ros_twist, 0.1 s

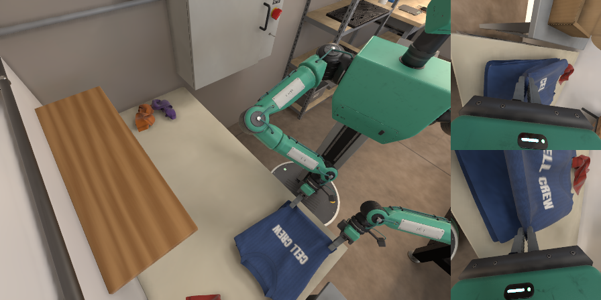R 478 -37 878, 63 -12 -77, 75 -16 64, 8. L 532 170 878, 64 -14 -76, 74 -16 66, 8. Base. Camera 975 -86 1776, -48 -34 -81, -63 77 5

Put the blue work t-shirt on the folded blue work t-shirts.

right_twist: {linear: {x: -0.014, y: 0.009, z: -0.004}, angular: {x: 0.00, y: 0.09, z: -0.01}}
right_gripper: {position: 0.004}
left_twist: {linear: {x: -0.007, y: 0.000, z: -0.012}, angular: {x: 0.00, y: 0.00, z: 0.00}}
left_gripper: {position: 0.005}
cmd_vel: {linear: {x: 0.000, y: 0.000}, angular: {z: 0.00}}
